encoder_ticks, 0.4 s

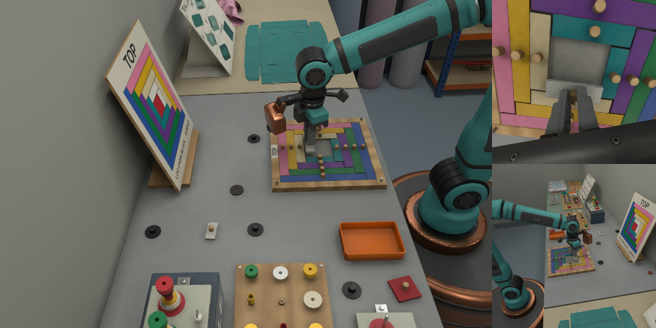R joints -2 -10 121 0 68 -20, 532 12 49, 0 0 -100, -37 93 0, 10. Camera 638 907 767, 7 -74 -67, -100 -3 -6
2029,1937,3430,2045,2825,1820,10

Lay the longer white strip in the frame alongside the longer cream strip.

2030,1947,3444,2045,2800,1819,0
